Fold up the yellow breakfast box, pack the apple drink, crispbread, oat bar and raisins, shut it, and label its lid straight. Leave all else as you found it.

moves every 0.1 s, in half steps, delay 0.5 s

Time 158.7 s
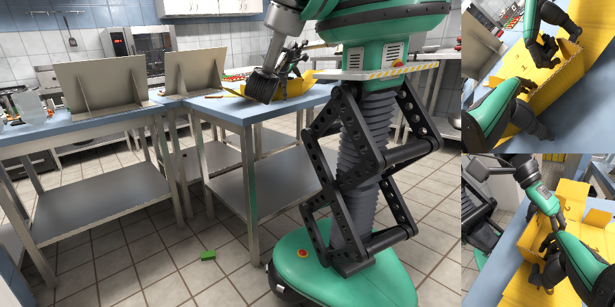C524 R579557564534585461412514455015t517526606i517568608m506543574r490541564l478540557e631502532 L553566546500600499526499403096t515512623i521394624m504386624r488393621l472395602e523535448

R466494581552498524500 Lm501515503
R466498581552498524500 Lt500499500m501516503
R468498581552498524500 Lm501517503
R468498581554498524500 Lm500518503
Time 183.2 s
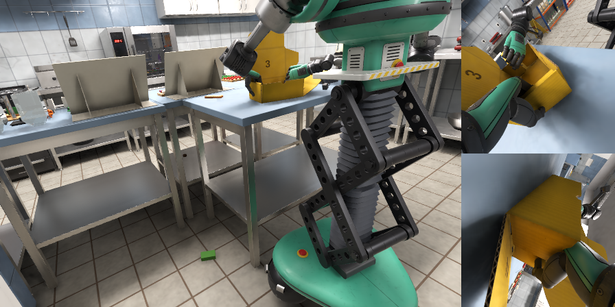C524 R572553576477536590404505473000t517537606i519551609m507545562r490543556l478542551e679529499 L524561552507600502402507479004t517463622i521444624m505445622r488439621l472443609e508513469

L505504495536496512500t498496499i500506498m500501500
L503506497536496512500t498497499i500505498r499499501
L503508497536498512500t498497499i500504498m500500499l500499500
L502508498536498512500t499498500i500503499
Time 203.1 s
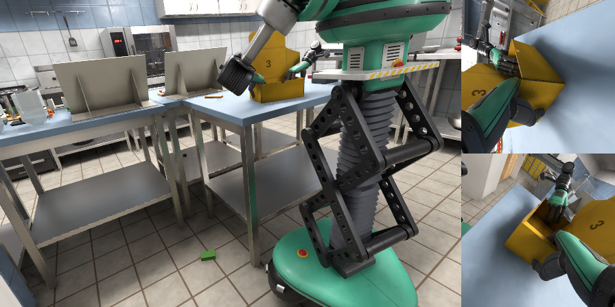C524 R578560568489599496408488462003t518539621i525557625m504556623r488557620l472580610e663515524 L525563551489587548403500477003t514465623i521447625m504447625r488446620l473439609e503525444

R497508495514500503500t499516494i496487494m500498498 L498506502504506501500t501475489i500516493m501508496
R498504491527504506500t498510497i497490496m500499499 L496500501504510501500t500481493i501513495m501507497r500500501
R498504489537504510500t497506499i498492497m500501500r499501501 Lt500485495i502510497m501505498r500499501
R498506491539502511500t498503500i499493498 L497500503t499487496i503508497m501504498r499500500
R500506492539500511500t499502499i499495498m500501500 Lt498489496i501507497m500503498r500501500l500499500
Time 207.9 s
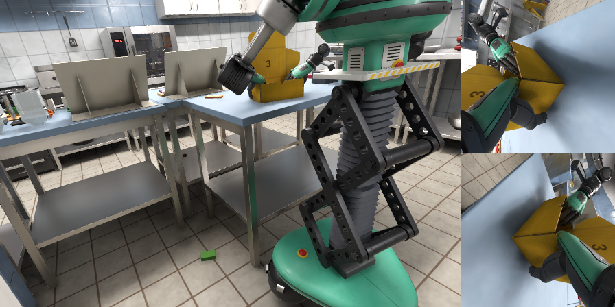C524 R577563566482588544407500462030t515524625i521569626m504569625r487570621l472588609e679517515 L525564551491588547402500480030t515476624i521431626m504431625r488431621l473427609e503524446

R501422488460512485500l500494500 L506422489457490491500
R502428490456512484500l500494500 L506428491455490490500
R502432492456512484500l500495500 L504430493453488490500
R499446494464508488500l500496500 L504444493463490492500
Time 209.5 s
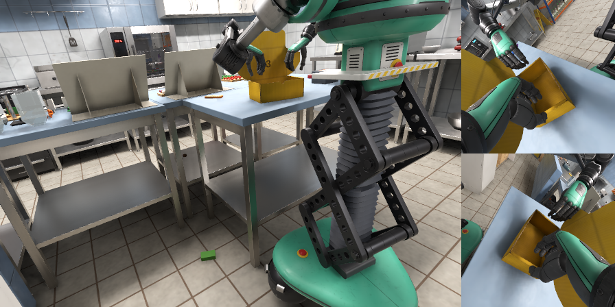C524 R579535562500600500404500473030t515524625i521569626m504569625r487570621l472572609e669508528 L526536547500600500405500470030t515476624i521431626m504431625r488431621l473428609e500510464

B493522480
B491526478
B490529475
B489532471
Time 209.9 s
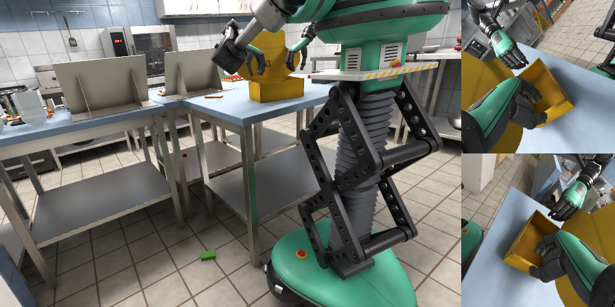C524 R579535560500600500403500475030t515524625i521569626m504569625r487570621l472572609e667508522 L526536546500600500404500472030t515476624i521431626m504431625r488431621l473428609e497510464

B488535468
B487538466
B487541464
B486544461
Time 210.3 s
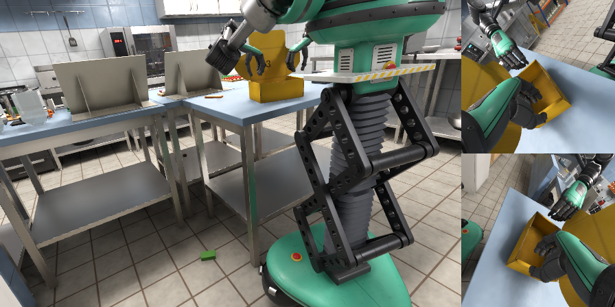C524 R578535555500600500402500480030t515524625i521569626m504569625r487570621l472572609e664508511 L525536544500600500403500477030t515476624i521431626m504431625r488431621l473428609e491510463

B485546459
B485548457
B484550456
B484553454
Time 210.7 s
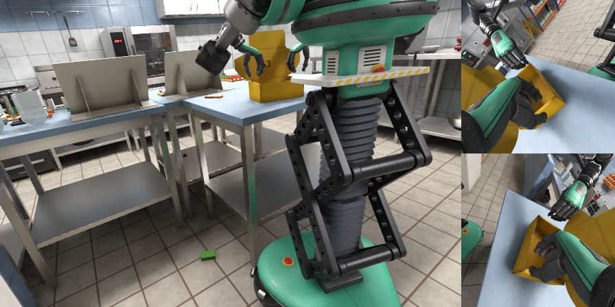C524 R577535546500600500401500489030t515524625i521569626m504569625r487570621l472572609e659508495 L523536540500600500401500486030t515476624i521431626m504431625r488431621l473428609e482510463

B483554452
B483556450
B482557449
B482559448
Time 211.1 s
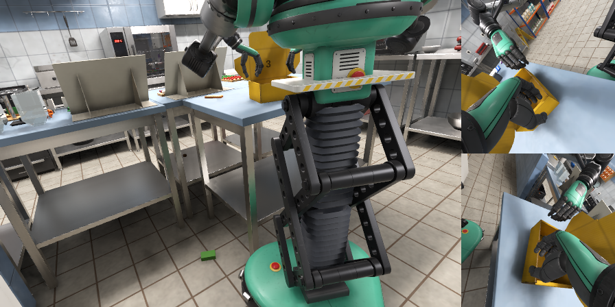C524 R574535536500600500400500501030t515524625i521569626m504569625r487570621l472572609e649508475 L520536536500600500400500498030t515476624i521431626m504431625r488431621l473428609e470510464

B482559448
B481560447
B481560447
B481561446
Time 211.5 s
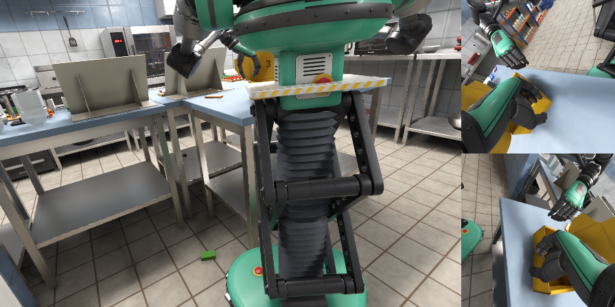C524 R569535524500600500401500514030t515524625i521569626m504569625r487570621l472572609e635508453 L515536532500600500401500511030t515476624i521431626m504431625r488431621l473428609e456510467

B482561446
B481561446
B481560447
B481559448
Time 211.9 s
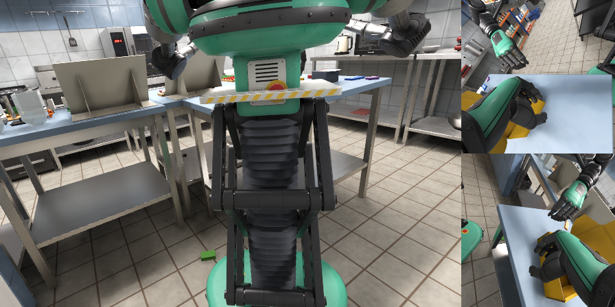C524 R562535512500600500404500529030t515524625i521569626m504569625r487570621l472572609e617508432 L510536528500600500403500526030t515476624i521431626m504431625r488431621l473428609e442510473

B482559448
B483558449
B483557450
B483555451
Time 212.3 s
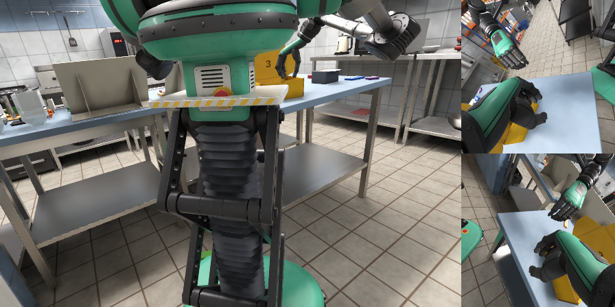C524 R553535501500600500410500543030t515524625i521569626m504569625r487570621l472572609e596508414 L504536524500600500408500540030t515476624i521431626m504431625r488431621l473428609e428510480

B483553452
B484551454
B484549456
B485547458
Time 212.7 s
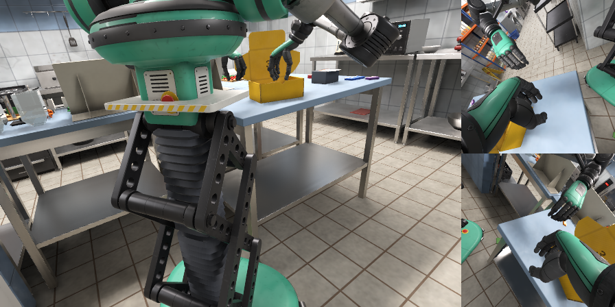C524 R543535492500600500417500555030t515524625i521569626m504569625r487570621l472572609e573508400 L498535522500600500415500553030t515476624i521431626m504431625r488431621l473428609e417510489

B485545460
B486543463
B487540465
B488537468
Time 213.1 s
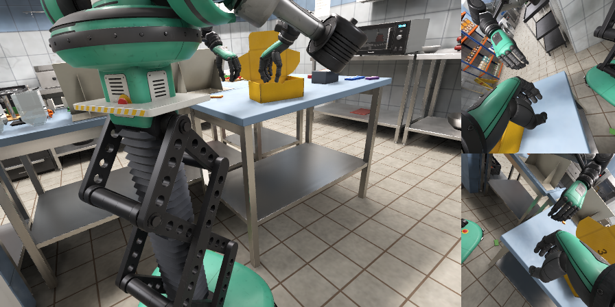C524 R533535485500600500425500566030t515524625i521569626m504569625r487570621l472572609e551508390 L492536521500600500423500563030t515476624i521431626m504431625r488431621l473428609e408510498

B489533470
B490530473
B491527475
B492524478
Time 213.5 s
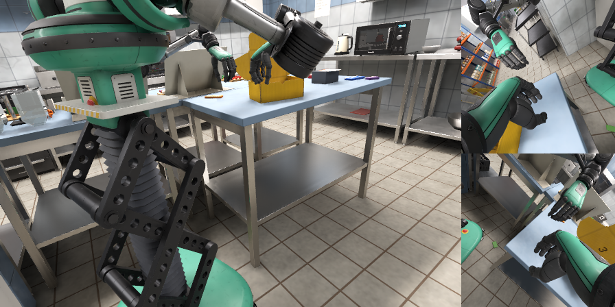C524 R524535480500600500432500574030t515524625i521569626m504569625r487570621l472572609e532508384 L487536520500600500430500571030t515476624i521431626m504431625r488431621l473428609e401510507

B493521481
B494517485
B495514488
B496510491
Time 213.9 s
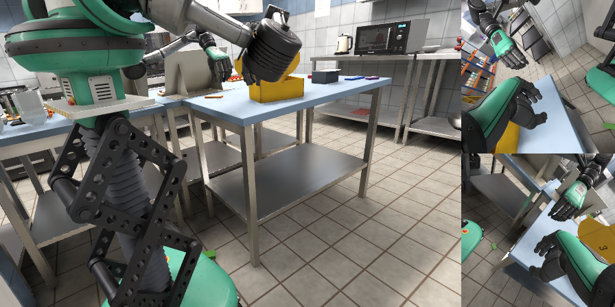C524 R517535477500600500438500579030t515524625i521569626m504569625r487570621l472572609e518508381 L483536520500600500436500577030t515476624i521431626m504431625r488431621l473428609e397510514

B498507494
hold
hold
hold
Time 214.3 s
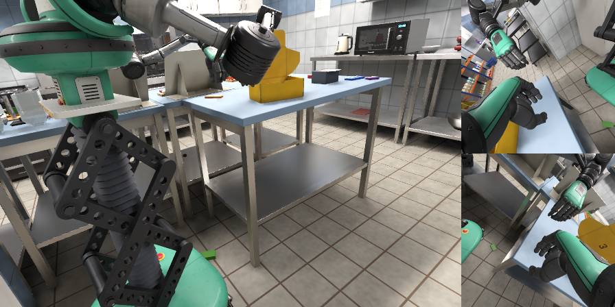C524 R512535476500600500442500582030t515524625i521569626m504569625r487570621l472572609e509508379 L481536520500600500440500580030t515476624i521431626m504431625r488431621l473428609e394510518

hold
hold
hold
hold
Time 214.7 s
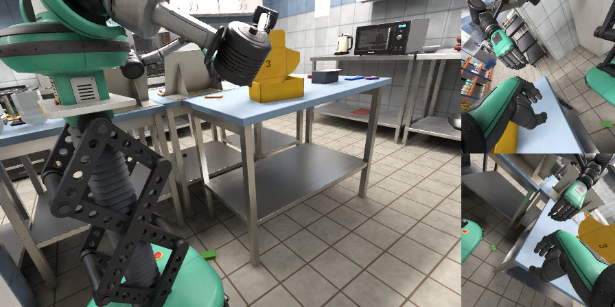C524 R511535476500600500444500583030t515524625i521569626m504569625r487570621l472572609e507508379 L480536520500600500441500581030t515476624i521431626m504431625r488431621l473428609e394510519

hold
hold
R499496506507504504500t500497500i500503500m500503500r500503500l500503500 L494502527500478500500t500505500i500496500m500495500r500495500l500496500
R495494511517510506500 L490504555500456500500t500510500i500490500m500489500r500489500l500492500
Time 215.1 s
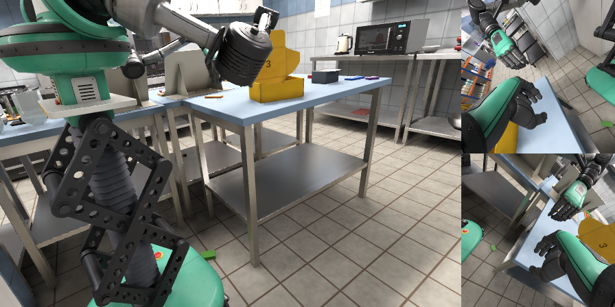C524 R511535475500600500444500583030t515524625i521569626m504569625r487570621l472572609e507508379 L481536520500600500441500581030t515476624i521431626m504431625r488431621l473428609e394510519

R495492515523512507500 L486506573500442500500t500515500i500485500m500485500r500487501l500486500
R495492515523512507500 L487506569498442500500t500515500i500486500m500486500r500486500l501489501
R495492513521512509500 L487508569500442500500t500510500
R495494513521512509500 L486508571500444500500
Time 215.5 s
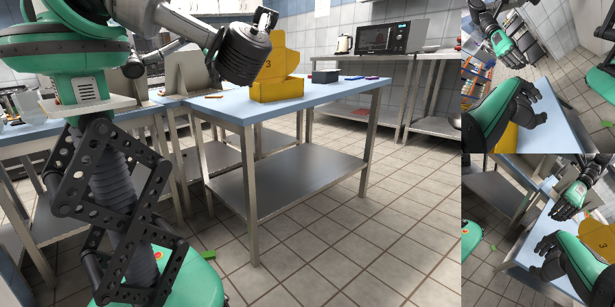C524 R511535476499600501444499583031t515524625i521570626m504570625r487570621l472572609e507508379 L481536522500600500438500578032t515477624i521430626m504430625r488430621l473427609e393510519

R495492515523512509500 L486508571500444500500l499497499
R497494516523512507500 L486506571500444500500l499497499
R495492515523512507500 L487506569500442500500
R495494515521510509500 L487506569500442500500
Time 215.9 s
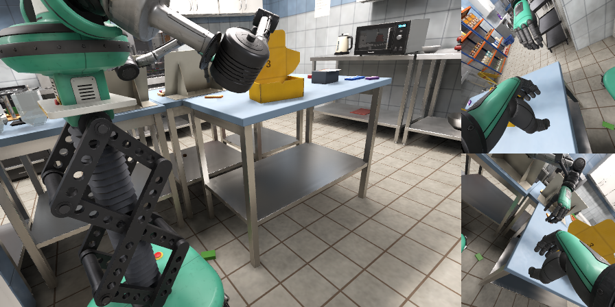C524 R510534480495599516452483586036t515521625i521572626m504572625r487573621l472575609e505511375 L478537536500600500412500548065t515493625i521413626m504413625r488413622l473412610e385512521

R495494515521510509500 L487508569500444500500
R495494515521512509500 L488508571500444500500
R495494515523512507500 L488508571502444500500
R495494515523512507500 L489506569502442500500
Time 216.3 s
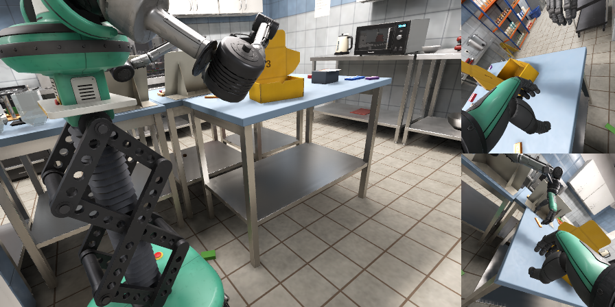C524 R509532483492594532461467586036t515521625i521572626m504572625r487573621l472575609e501515371 L475539550500600499401500511068t515495625i521412626m504412625r488412621l472410609e379512521

R495494515523512507500 L487506569500442500500
R495494515521512509500 L487506569500442500500
R495494515521512509500 L486508571500444500500
R495494515523512509500 L489506569500444500500
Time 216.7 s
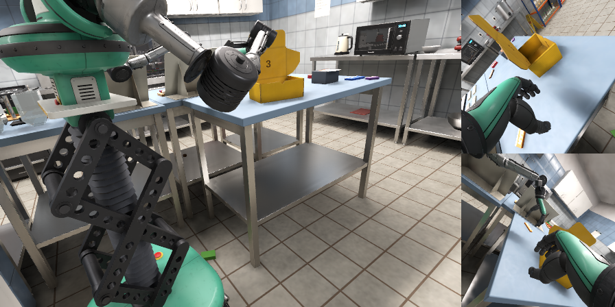C524 R508531487489588546470453583036t515521625i521572626m504572625r487573621l472575609e497519368 L472540564500600499404500472068t515495625i521412626m504412625r488412621l472410609e378512521

R493496515523512507500 L489508569500444502500
R492496517523512507500 L489506569502442502500
R494494517521512507500 L489508569502442502500
R495494515521510509500 L490506565500446500500
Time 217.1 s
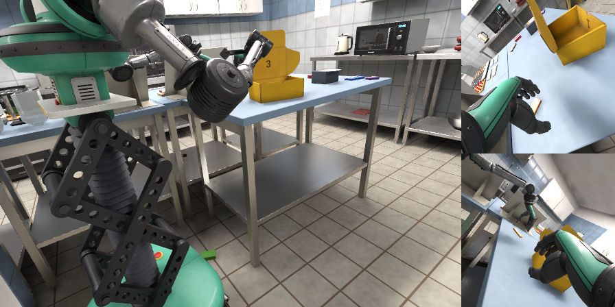C524 R507529490489580560480440577036t515521625i521572626m504572625r487573621l472575609e492524367 L470542579501600499423500437068t515495625i521412626m504412625r488412621l472410609e380512521

R496496509513506505500 L495504542500466500500
hold
hold
hold
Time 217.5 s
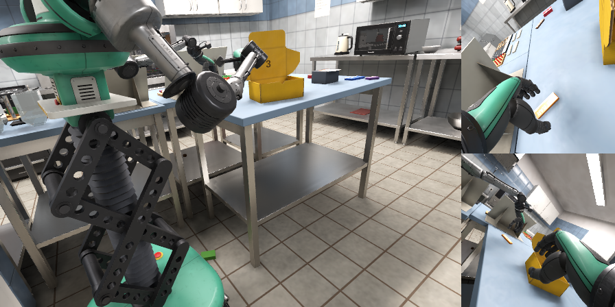C524 R506528494491569572489428568036t515521625i521572626m504572625r487573621l472575609e486529367 L467543593500600500453500412068t515495625i521412626m504412625r488412621l472410609e388509522

hold
hold
R498498500 L498498500
hold
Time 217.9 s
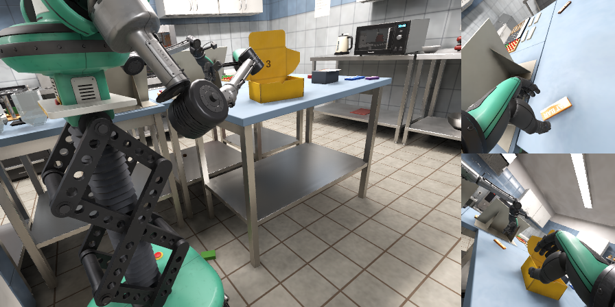C524 R506527496492564576493423564036t515521625i521572626m504572625r487573621l472575609e483531368 L466544598501600500467500406068t515495625i521412626m504412625r488412621l472410609e392506522

R498498500
L498498500
hold
hold
L501538504t500495500i500504500m500505500r500505500l500506500
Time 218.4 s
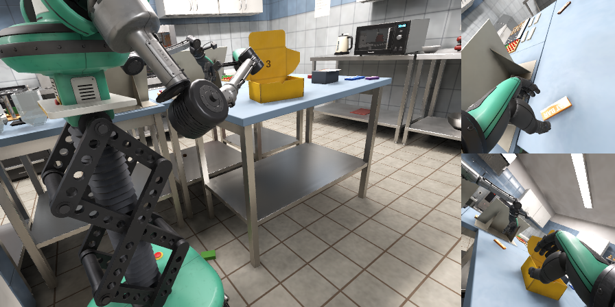C524 R505527496492564576493424564036t515521625i521572626m504572625r487573621l472575609e483531368 L466543598500600500467500406068t515495625i521412626m504412625r488412621l472410609e392506522

L502576511t500490500i500510500
L503602513500502500500m500505500r500505500l500506500
L505592513t500496500i500504500m500505500r500505500l500504500
L502572509t500501500i500501500m500501500r500505500
L502546502t500496499i500503499m500502499
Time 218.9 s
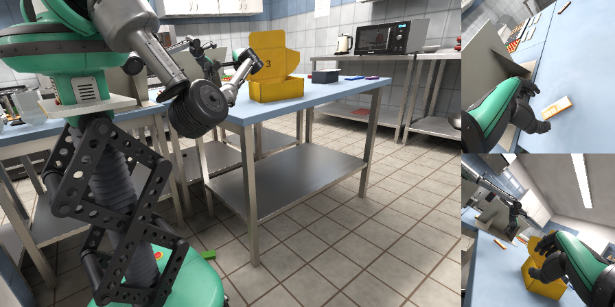C524 R505527496492564576493424564036t515521625i521572626m504572625r487573621l472575609e483531368 L466545598501600500466500406066t515494625i521413626m504413625r488413621l472412609e392507522

L500520500t500499500i500501500m500502500
Lt500498500i500501500
Lt500501500i500499500
Li500499500m500502500
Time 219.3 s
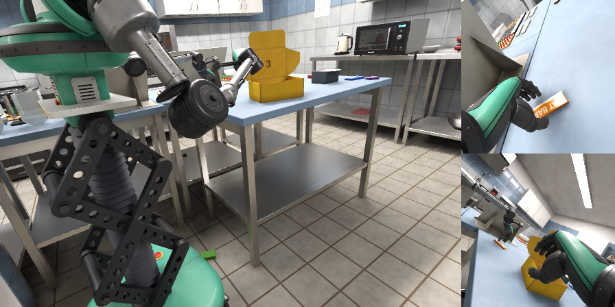C524 R505527496492564576493424564036t515521625i521572626m504572625r487573621l472575609e483531368 L466563601500600500465500406051t515487625i521421626m504419625r488420621l472419609e396508519

hold
Lt500495500i500505500m500505500r500505500l500506500
hold
Li500505500m500505500r500505500l500506500
Lt500496500i500505500m500505500r500505500l500506500
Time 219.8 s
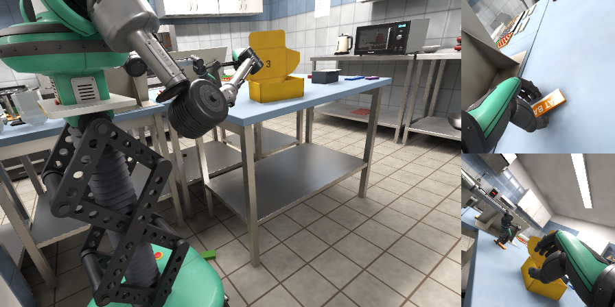C524 R505527496492564576493424564036t515521625i521572626m504572625r487573621l472575609e483531368 L466566601501600500465501406049t515485624i521422625m504421625r488421621l472419609e397508519

Lt500496500i500505500m500505500r500505500l500505500
Lt500496500i500506500m500505500r500505500l500505500
Lt500495500i500506500m500505500r500505500l500505500
Lt500495500i500506500m500505500r500505500l500505500
Lt500494500i500504500m500505500r500505500l500505500
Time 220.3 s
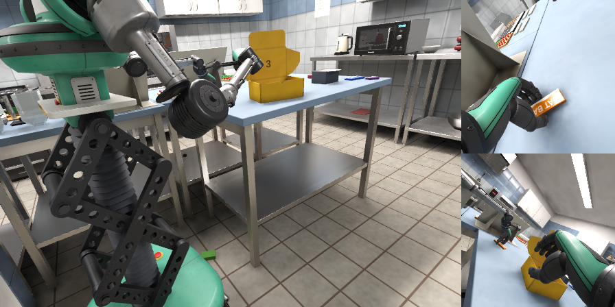C524 R505527495492564576493424564036t515521625i521572626m504572625r487573621l472575609e483531368 L466566601501600500465500406040t515482624i521427625m504426625r488427621l472426609e397508519

Lt500499500i500501500m500502500r500505500l500505500
Lt500494499i500504499m500500499r499500500
Lt501489498i500506498m500501499r500501499
Lt501485497i500507498m500502499r500502499
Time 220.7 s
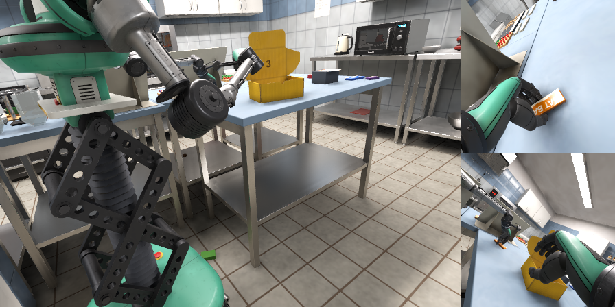C524 R505527495492564576493424564036t515521625i521572626m504572625r487573621l472575609e483531368 L466566601501600500465500406030t515478625i521433626m504433625r488433621l472433609e397508519

Lr500502500
L500494500i499508498m500503499r500501500l500501500
L500480500r500502499
L500452502
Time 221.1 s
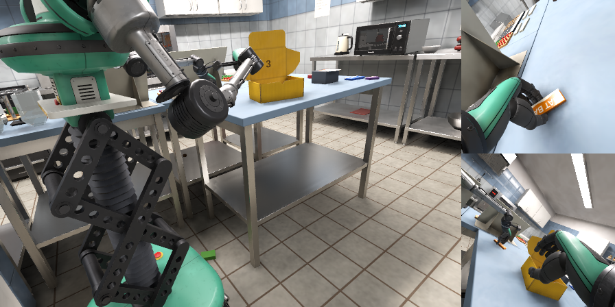C524 R505527495492564576493424564036t515521625i521572626m504572625r487573621l472575609e483531368 L466566601501600500465500406029t515478625i521435626m504434625r487435622l472438609e397508519

L498416502
L498416500
L498450500
L500486498
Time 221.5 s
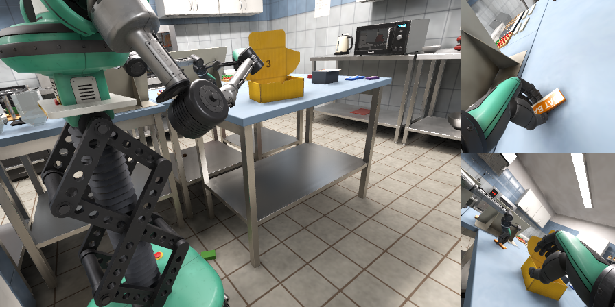C524 R505527496492564576493424564036t515521625i521572626m504572625r487573621l472575609e483531368 L466565601500600500466500406028t515477625i521435626m504435625r487435622l472439609e396509519

hold
hold
L514496454491518494500t499486497r500501500e476514499
L530492408483534486500
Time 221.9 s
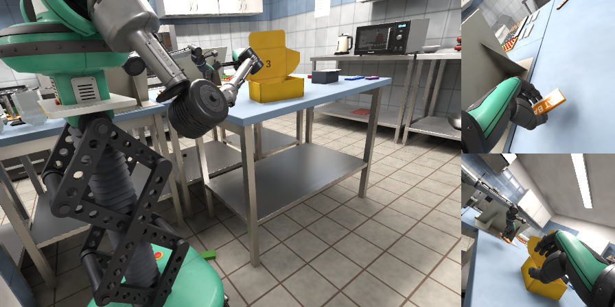C524 R505527495492564576493424564036t515521625i521572626m504572625r487573621l472575609e483531368 L466551601501600500466501406028t515477625i520435626m504435625r487436621l472439609e394507521

L536488381477544483500
L538488381476544480500
L540488382474546480500
L543490380474546480500
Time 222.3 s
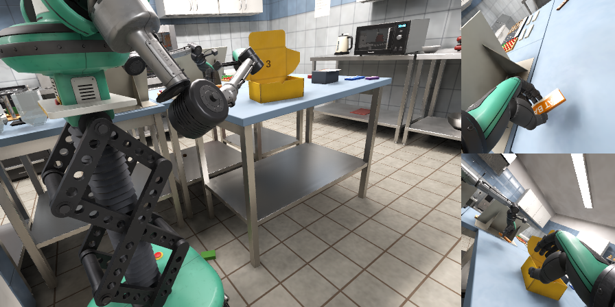C524 R505527496492564576493424564036t515521625i521572626m504572625r487573621l472575609e483531368 L467551598502600498463499407028t515477625i520435626m504435625r487436621l472439609e393508521

L542486382475546482500
L542486382475544482500
L546484383476544480500
L548486384474544480500
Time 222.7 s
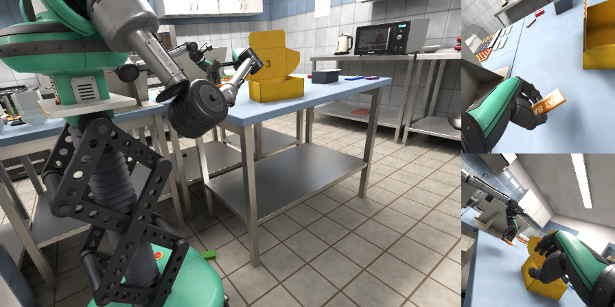C524 R505527496492564576493424564036t515521625i521572626m504572625r487573621l472575609e483531368 L475549574511597481436492423028t514477625i520435626m504435625r487435622l472439609e386515518

L558490386474546480500
L567494392476546480500
L576498396476546480500
L576498406477542483500
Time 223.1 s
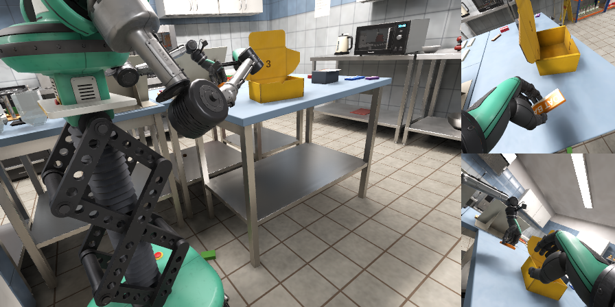C524 R505527496492564576493424564036t515521625i521572626m504572625r487573621l472575609e483531368 L484546550514591461416490447028t514477625i520435626m504435625r487435622l472439609e387519514

L550500439484526488500
L520498474
R498498500
hold
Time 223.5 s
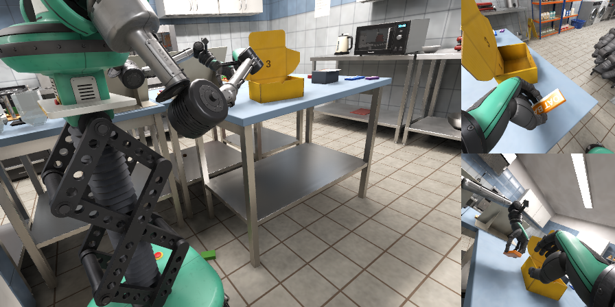C524 R505527496492564576493424564036t515521625i521572626m504572625r487573621l472575609e483531368 L497545528510581442403496477028t514477625i520435626m504435625r487435622l472439609e398519509

hold
hold
R500516520
R497532542
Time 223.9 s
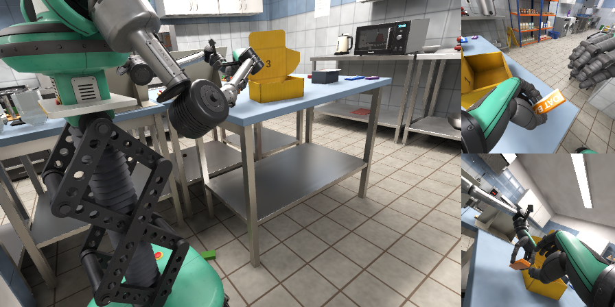C524 R505527496492564576493424564036t515521625i521572626m504572625r487573621l472575609e483531368 L503545519507576436401500489028t514477625i520435626m504435625r487435622l472439609e405517507

R494540556
R494540554
R494536546
R496530536
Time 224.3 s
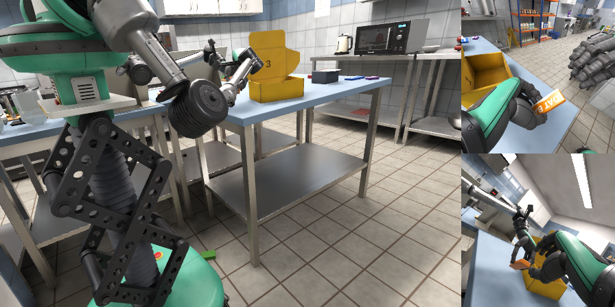C524 R505528496492564576493424564036t515521625i521572626m504572625r487573621l472575609e483531369 L503545520507576436401500488028t514477625i520435626m504435625r487435622l472439609e405517507

R498516520 Li500508498m500502500r501503499
R498506508
hold
hold
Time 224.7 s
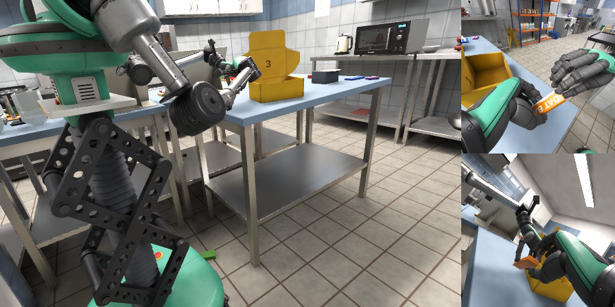C524 R504536507491565576493424564036t515521625i521572626m504572625r487573621l472575609e480533379 L503545520507576436401500488028t514477625i520435626m504435625r487435622l472439609e405517507

hold
R500498500t500507500i500494500m500495500r500495500l500495500
R500496502
Rt500507500i500494500m500495500l501495500
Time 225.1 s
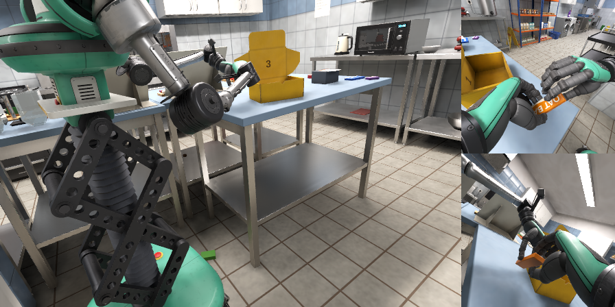C524 R504538510492565576493424564036t515521625i521572626m504572625r487573621l472575609e480534382 L503545520507576436401500488028t514477625i521435626m504434626r488435622l472439609e405517507

Rt500506500i500494500m500495500r500496500l501495500
Rt500505500i500494500m500495500r500496500l500495500
R500498500t500500499i500494500m500495500r500496500l500495500
Ri500494500m500494500r500496500l500495500
Ri500494500m500494500r500496500l500495500
Ri500493500m500494500r500496500l500495500
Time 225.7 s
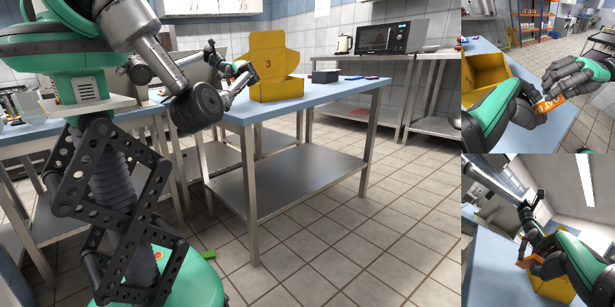C524 R504537510492565576493424564023t515528625i521566626m504567625r487568621l472569609e480534382 L503545520507576436401500488028t514477625i521435626m504434626r488435622l472439609e405517507

Ri500493499m500494499r500495500l500495500
Ri500495499m500494499r500495500l500494500
Rt501504500m500500499r500493500l500492500
Rt501510498i499496498m500500499r500491500
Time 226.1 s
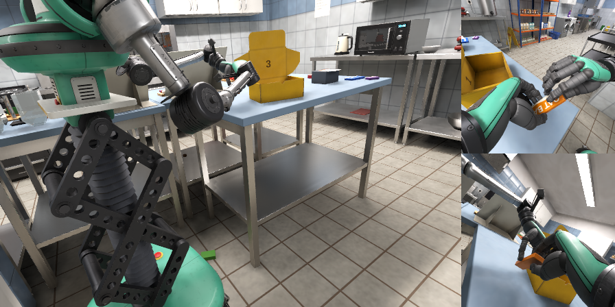C524 R504537510492565576493424564015t515529624i521558626m504560626r487562621l472562609e480534382 L503545520507576436401500488028t514477625i521435626m504434626r488435622l472439609e405517507

Rt501515496i499493497m500499499
Rt501515496i499492497
Ri499490497m500496499r500497500l500498500
Ri499489496
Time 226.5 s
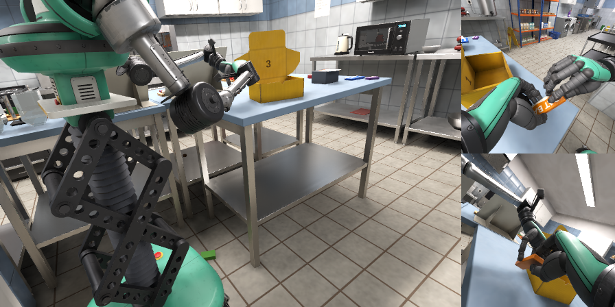C524 R504537510492565576493424564010t515528624i521553626m504553625r487556621l472555609e480534382 L503545520507576436401500488028t514477625i521435626m504434626r488435622l472439609e405517507

hold
hold
L500500500t501493499i500504499m500502499r500501500
Lt499500500i500501500m500501500r500500501
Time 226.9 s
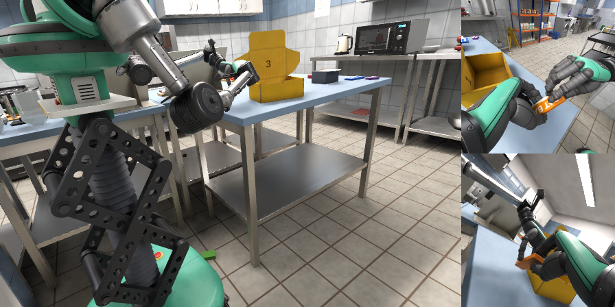C524 R504537510492565576493424564008t515531624i521553626m504554625r487548621l472550609e480534382 L503545520507576436401500488028t514477625i521435626m504434626r488435622l472439609e405517507

Lt500501500i500499500m500499500r500499500l500499500
Lt500501500i500498500m500498500r500498500l500498500
Lt500502500i500498500m500497500r500497499l500497500
Lt500502500i500497500m500497500r500497500l500496500
